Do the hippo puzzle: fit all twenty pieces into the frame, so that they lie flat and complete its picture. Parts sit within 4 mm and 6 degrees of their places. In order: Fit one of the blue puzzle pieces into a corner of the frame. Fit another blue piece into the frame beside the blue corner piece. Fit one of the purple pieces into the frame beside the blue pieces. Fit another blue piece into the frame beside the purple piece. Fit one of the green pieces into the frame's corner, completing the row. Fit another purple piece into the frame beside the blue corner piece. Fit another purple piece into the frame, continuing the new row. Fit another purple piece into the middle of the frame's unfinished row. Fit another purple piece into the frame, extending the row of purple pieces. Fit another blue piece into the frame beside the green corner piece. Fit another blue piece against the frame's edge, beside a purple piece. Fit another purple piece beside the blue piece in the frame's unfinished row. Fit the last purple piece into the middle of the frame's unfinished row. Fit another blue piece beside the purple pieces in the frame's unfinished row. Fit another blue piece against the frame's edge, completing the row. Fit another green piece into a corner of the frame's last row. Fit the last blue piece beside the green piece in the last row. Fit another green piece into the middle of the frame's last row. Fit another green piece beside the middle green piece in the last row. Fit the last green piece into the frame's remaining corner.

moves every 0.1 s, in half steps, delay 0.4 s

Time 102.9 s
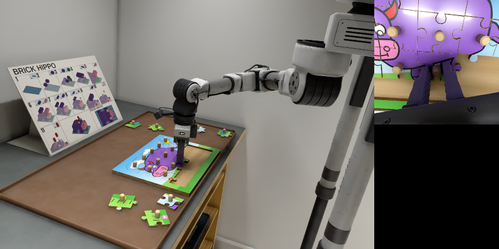C521 R502618468500600500504500600026e571556526

R500456488500494500500
R498470469500480500500
R494488443500462500500
R493496418500446500500
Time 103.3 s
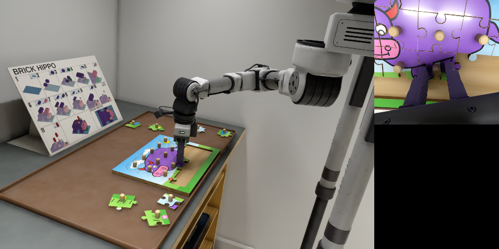C521 R502616468500600500504500600027e570556527

R492500400499436498500
R491500391499430498500e393504461
R490500390500428500500e389502450
R492500388500426500500e391502442
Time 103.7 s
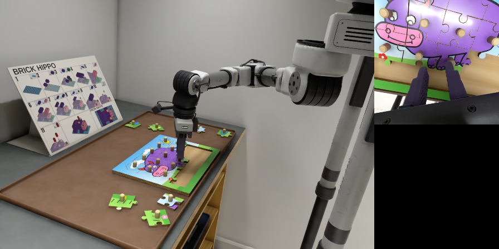C521 R502610462500600500490500599027e564552526

R491500391500428500500
R491500398500434500500
R492500416499446498500
R495500440497462499500
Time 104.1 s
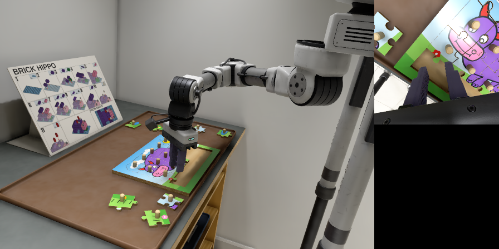C521 R499610437500600501437499578027e542552518

R498500466498478501500
R499500487
R499500498500498500500
hold
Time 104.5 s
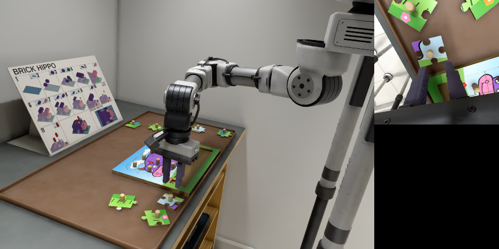C521 R498610418500600501411500546027e522551504

R500500500
R502512499
R502532499
R501542502
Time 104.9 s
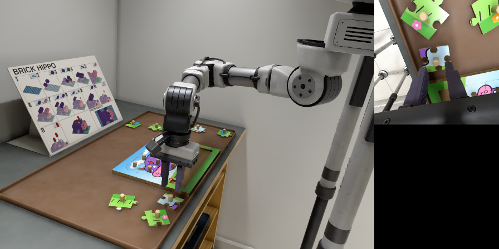C521 R498610414500600501407500536027e518551501

R501540502
R498526501
R500512500
hold
